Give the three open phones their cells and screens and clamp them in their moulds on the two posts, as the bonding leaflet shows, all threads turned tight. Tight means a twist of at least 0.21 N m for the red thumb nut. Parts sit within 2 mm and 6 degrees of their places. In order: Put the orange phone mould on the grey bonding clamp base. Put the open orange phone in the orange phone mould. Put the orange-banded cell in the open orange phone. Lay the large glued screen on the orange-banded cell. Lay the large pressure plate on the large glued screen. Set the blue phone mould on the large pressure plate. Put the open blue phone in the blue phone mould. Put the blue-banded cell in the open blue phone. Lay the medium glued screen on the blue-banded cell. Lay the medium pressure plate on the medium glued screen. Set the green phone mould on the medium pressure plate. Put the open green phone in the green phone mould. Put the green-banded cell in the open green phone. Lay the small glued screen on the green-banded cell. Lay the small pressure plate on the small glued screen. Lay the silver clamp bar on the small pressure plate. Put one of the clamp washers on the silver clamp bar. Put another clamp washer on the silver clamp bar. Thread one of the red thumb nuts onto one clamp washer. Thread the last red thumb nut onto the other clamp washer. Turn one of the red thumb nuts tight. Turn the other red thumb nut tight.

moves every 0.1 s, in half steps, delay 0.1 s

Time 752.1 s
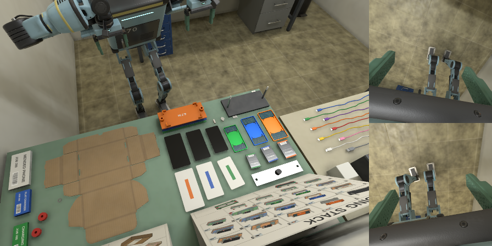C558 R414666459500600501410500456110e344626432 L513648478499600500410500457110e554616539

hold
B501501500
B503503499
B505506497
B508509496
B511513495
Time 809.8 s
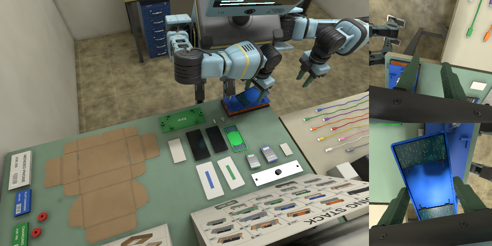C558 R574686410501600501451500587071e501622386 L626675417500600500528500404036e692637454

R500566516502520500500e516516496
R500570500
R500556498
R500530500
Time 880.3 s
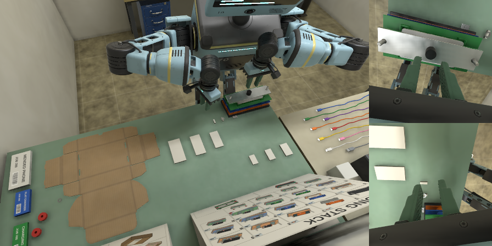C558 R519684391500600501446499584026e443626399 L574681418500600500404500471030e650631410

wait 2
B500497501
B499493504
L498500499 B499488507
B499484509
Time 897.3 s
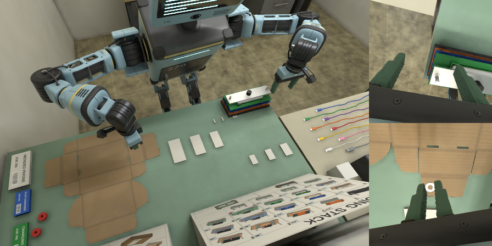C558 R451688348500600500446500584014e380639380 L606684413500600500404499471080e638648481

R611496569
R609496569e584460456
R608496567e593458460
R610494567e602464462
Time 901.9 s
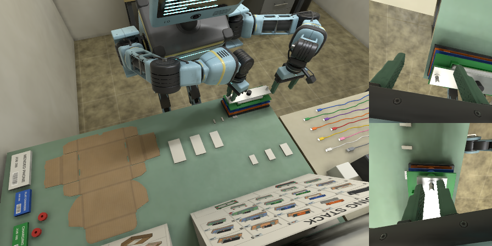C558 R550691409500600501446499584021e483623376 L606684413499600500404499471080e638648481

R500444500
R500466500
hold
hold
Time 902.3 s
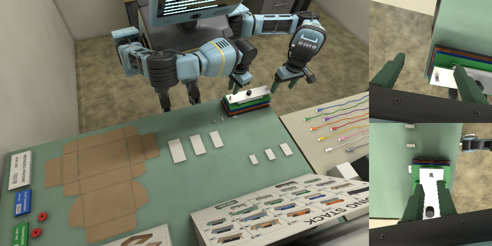C558 R550681409500600501446499584021e481618377 L606684413500600500404499471080e638648481

hold
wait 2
B503495500
B508487501
B512479501
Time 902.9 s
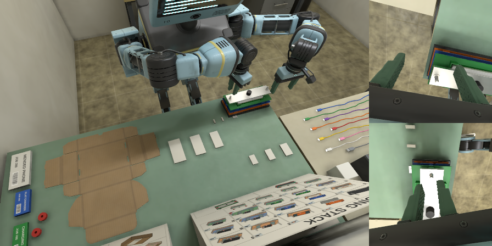C558 R550681408499600501446499584021e480619377 L605684413499600499404499471080e637648481

R497500495 B514475501
B514475501
B512479501
B507487501
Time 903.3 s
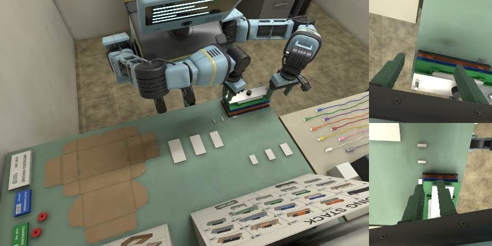C558 R542681398500600501445499584021e474618368 L597683403500600500404500471080e630648472

hold
hold
hold
hold
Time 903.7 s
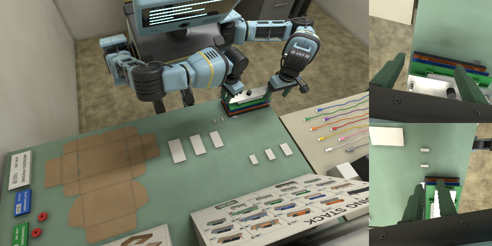C558 R541681397500600501445499584021e471619365 L596684402500600499404499471080e627648469

hold
hold
hold
R476502485
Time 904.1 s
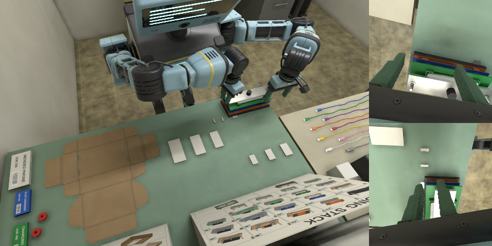C558 R541681397500600501445499584021e472619365 L596684401500600500404499471080e628648470

R447504465
R417504445
R398504434500500500503
R389506429e381502456
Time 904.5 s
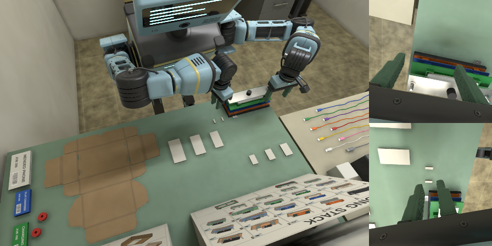C558 R527682388500600501445499584021e461619358 L596684401499600499404499471080e628648470

R387506430e375506466
R389506429e373512474
R389506429e375520484
R389506428e369524494
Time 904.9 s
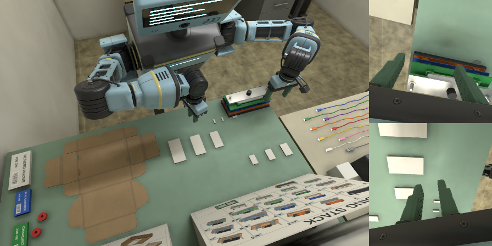C558 R503683373501600501445499584024e433620350 L596683401499600499404499471080e628648470

R387506428500498502503e374528505
R389506429e378528516
R389506429e383532525
R390504427e388536532
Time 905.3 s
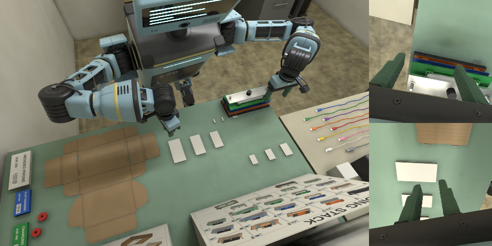C558 R478685357500600501444499583027e405626351 L596684401499600499404499471080e628648470

R390506427e400536538
R391506429e408532544
R389506428499500502504
R389506428
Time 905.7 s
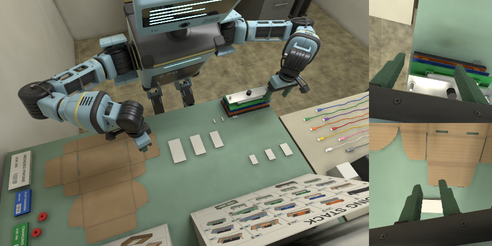C558 R454686341501600501444499583027e382634359 L596684401499600500404499471080e628648470

R389506428500500500503
R390506427
R390506427e465518533
R390506427e473510527
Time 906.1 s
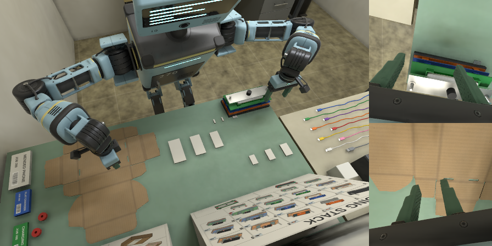C558 R429688326501600502444499583033e368642369 L596684401499600499404499471080e628648470

R389504428499498502500
R390504427
R390506425498500500503
R390506425
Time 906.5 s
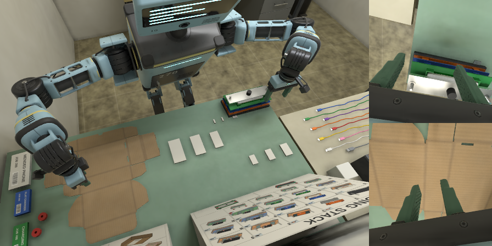C558 R405689310501600502443499582033e364645373 L596684401499600499404499471080e628648470

R392506427499500502504
R397506430e526488471
R404508432
R416518440498500500500
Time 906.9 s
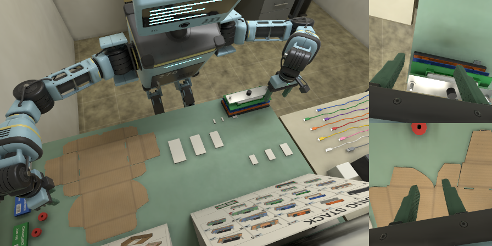C558 R381691295501600502444499583037e367645370 L596684401500600499404499471080e628648470

R430532449
R442540456
R464546469
R488552484
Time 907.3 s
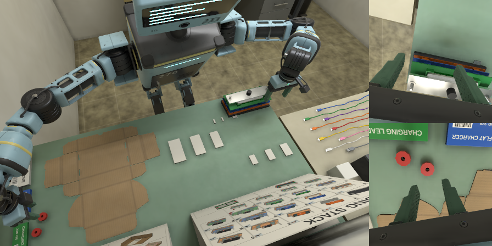C558 R366699286502600502444500583037e376645362 L596684401500600500404499471080e628648470

R501534494
R501512498
hold
hold
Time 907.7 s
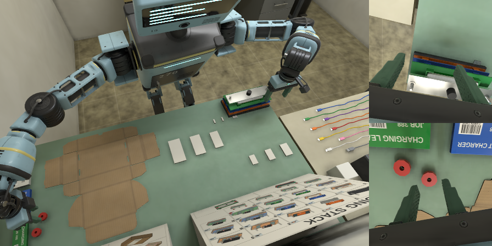C558 R365705285501600501444500583037e378648360 L596683401500600499404499471080e628648470

hold
R501522498500502500500
R503544497500504500500
R503550497500504500500
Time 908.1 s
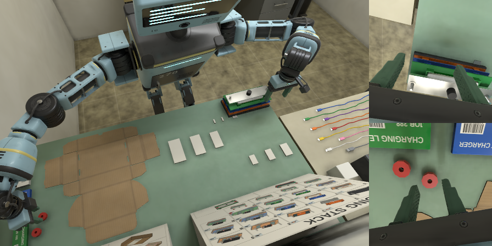C558 R365708284501600501445500583037e378649359 L596684401500600499404499471080e628648470

R502540500
R500522500
hold
hold
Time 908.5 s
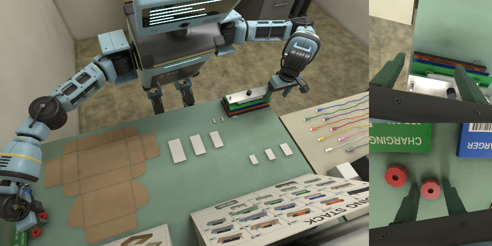C558 R365715284501600501446500584037e379653359 L596684401500600500404499471080e628648470

hold
R500500500500500500486
hold
hold
hold
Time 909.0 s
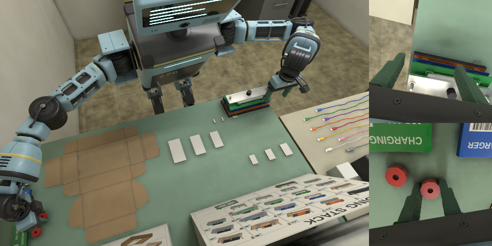C558 R365715284501600501446500584029e379653359 L596684401500600500404499471080e628648470

R500488500
R500464500500500500492
R500444502
R500436502
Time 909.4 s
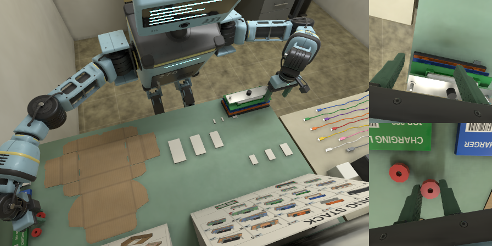C558 R365710284501600501446500584029e378651359 L596684401500600500404499471080e628648470

R516442508
R542458523
R557472534e458482539 Le502500500
R572476543
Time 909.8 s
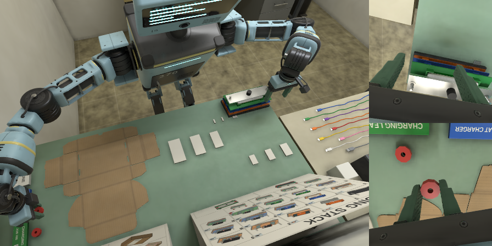C558 R371699287500600501446500584029e374647363 L596684401499600500404499471080e628648470

R588482553
R601488561
R610488565500502500500
R614490566
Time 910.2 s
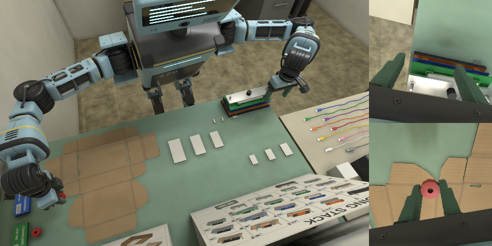C558 R391695299500600500446500584029e366645371 L596684401499600500404499471080e628648470

R614490566501502498500
R616490567e509488494
R616492567e515482486
R616490567502502500500
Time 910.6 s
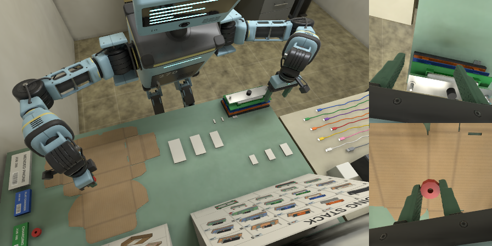C558 R416692314500600500447500585029e366645372 L596684401500600500404499471080e628648469

R616490567
R616492567501502498500
R614492566e551474461
R614490566e562464459
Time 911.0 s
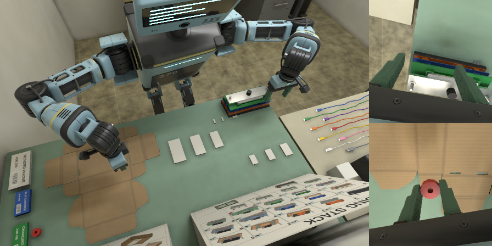C558 R441690329500600501448499585029e372641365 L596684401500600500404499471080e628648469

R616490567
R616492565502502500500
R616492565e593468458
R612490566500502498500e597468465
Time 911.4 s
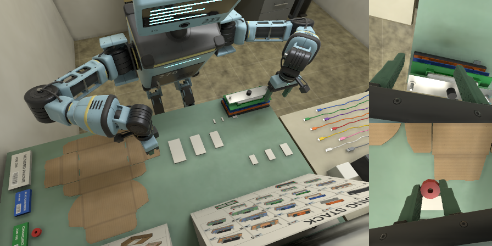C558 R466688343499600501449499586029e388634356 L596683401500600500404499471080e628648469

R614488568500502498500e608468471
R614490566e616472477
R614490566e618472487
R614492566500502500500e622476496
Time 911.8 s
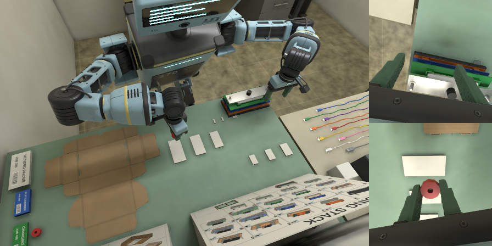C558 R491686357499600501450499586029e412627349 L596684401500600500404499471080e628648469

R614490566e625478506
R612490566e621484515
R612490566e619486526
R614490566500502498500e617488536
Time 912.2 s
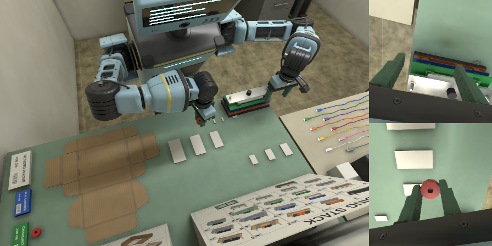C558 R516684372499600501451499587029e440622350 L596684401500600500404499471080e628648469

R614490564
R600492559
R576494546
R548496528
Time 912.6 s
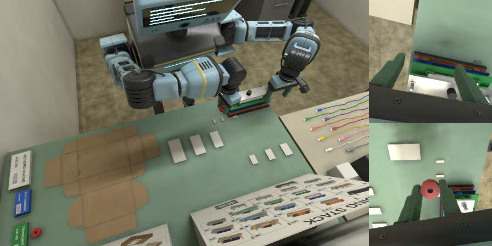C558 R539681385499600501451499587029e465621359 L596684401500600500404499471080e628648469

R521498511
hold
hold
hold
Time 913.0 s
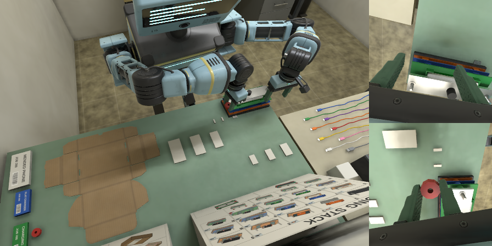C558 R543681388500600501451499587029e471621363 L596683401500600500404499471080e628648469

B500501500
B499504501
B498509502
B498514502
B497518503
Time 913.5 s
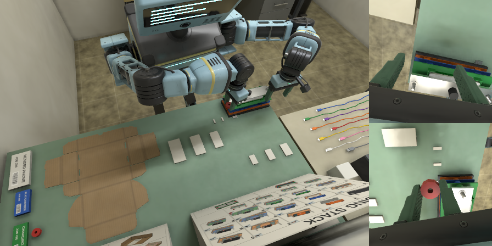C558 R545681389500600501451499587029e473621364 L598683403500600500405500470080e629648471

B496523504
B496527505
B495530506
B494532507
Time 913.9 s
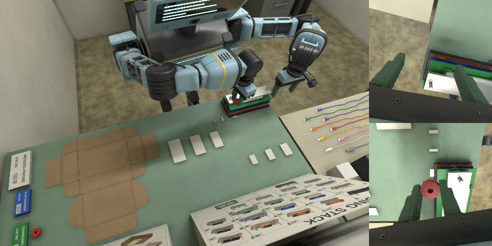C558 R554681395500600501450499587029e483621369 L607683409500600500405500469080e637648478

B494534507
B494536507
B494536507
B494536507
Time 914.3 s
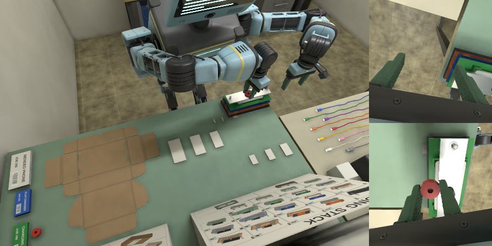C558 R569681405500600501448499586029e498621377 L621683420500600499406499467080e650648489

B494535506
B494534506
B495531506
B496528506
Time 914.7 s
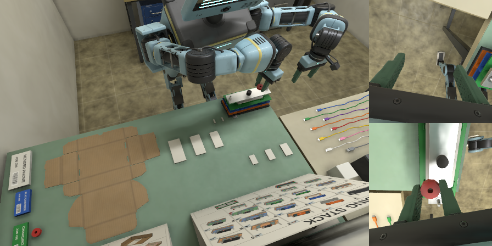C558 R583681415500600501446499584029e513621386 L636684431500600499406499465080e663648501

B496525505
B496521504
B497516503
B498511502
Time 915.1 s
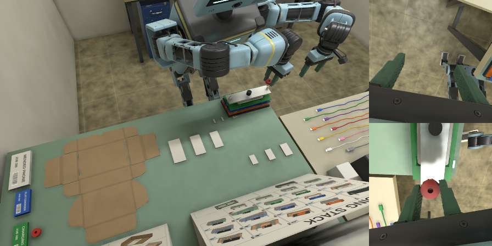C558 R594681422499600501445499584029e524621393 L646684440499600499407499464080e672648510

B499506501
hold
hold
R495512495
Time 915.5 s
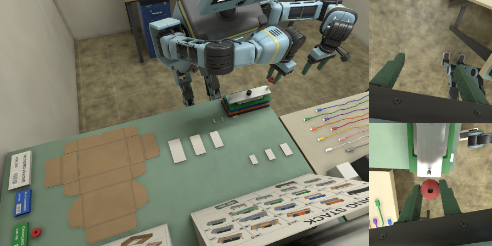C558 R597681425499600501445499583029e527621394 L649684442499600499407499463080e675648512

R492524492
R494530493
R499528496
R500518500
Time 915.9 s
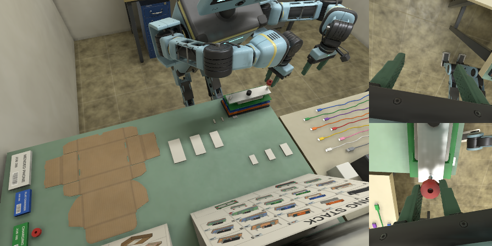C558 R596685423500600501445499583029e526623393 L649684442500600499407499464080e675648512

hold
hold
hold
R500506500502500500500
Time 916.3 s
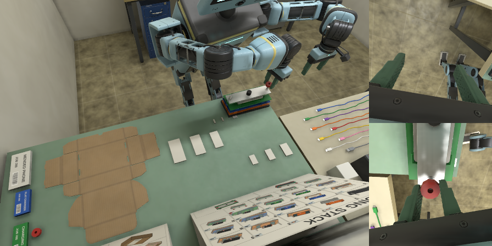C558 R596688423500600501445499583029e526624392 L649684442500600499407499464080e675648512

R500512502
R500518502501500498500
R500518500
R500518500
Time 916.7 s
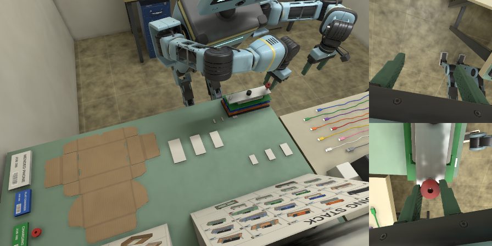C558 R596690424501600502445499583029e526626392 L649684442500600499407499464080e675648512

R500516500
R500510500500500502504
hold
R500502500500500500500
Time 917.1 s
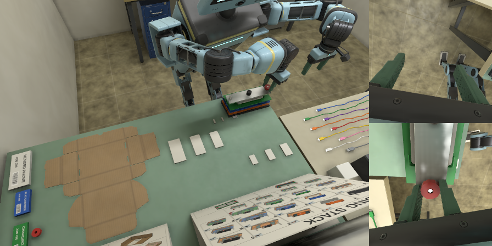C558 R596693424500600502445499583028e527627391 L649684442500600499407499464080e675648512

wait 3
R500502500500500500510
R500502500500500500508
hold
hold
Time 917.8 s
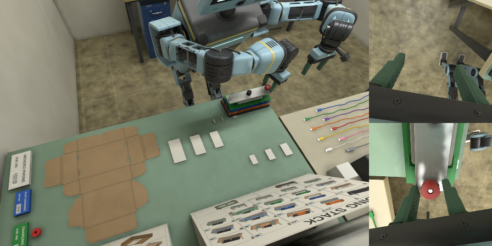C558 R596693424500600502445499583036e527627391 L649684442500600499407499464080e675648512

hold
hold
R500476500
R500452500
R498444500
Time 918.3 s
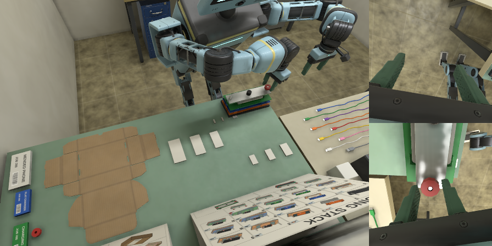C558 R596689424501600502445499583036e526627392 L649684442500600500407499464080e675648512

R498452500
R500472498499500502500
hold
R500500500
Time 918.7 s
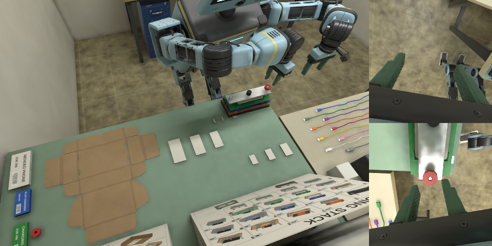C558 R596681423500600501445499583036e525622393 L649683442500600499407499464080e675648512

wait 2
B500498500
B501494500
B501490500
B502486500
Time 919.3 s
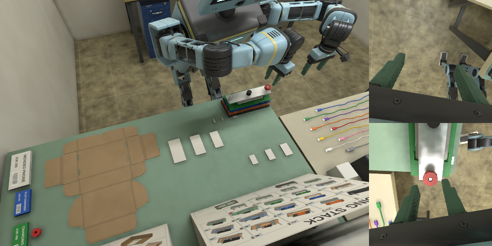C558 R595681423499600501445499583036e525622392 L648684442499600499407499464080e674648512

B502482500
B502478500
B503474499
B503471499
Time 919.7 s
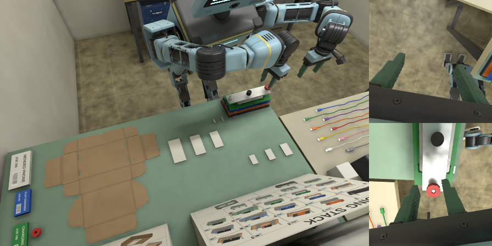C558 R589681419499600501445499583036e518622388 L641684438499600499407499464080e667648508

B504469500
B504467500
B504465499
B504463499
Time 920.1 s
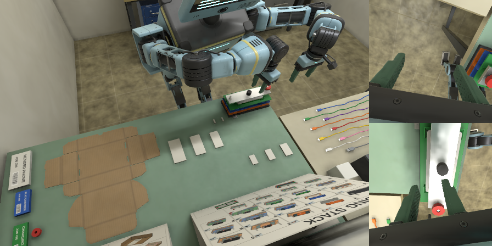C558 R577681411500600501445499583036e507622381 L630684430500600499407499464080e656648500

B504463500
B504463500
B504463499
B504463499
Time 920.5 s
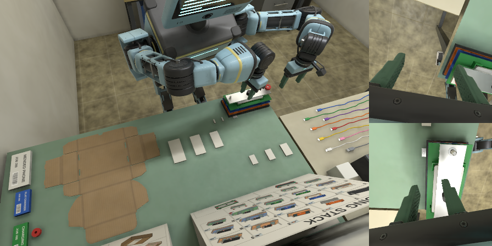C558 R563681402500600501445499584036e493622372 L616684421500600499407499464080e642648491

B504464500
B504466500
B504468499
B504471499
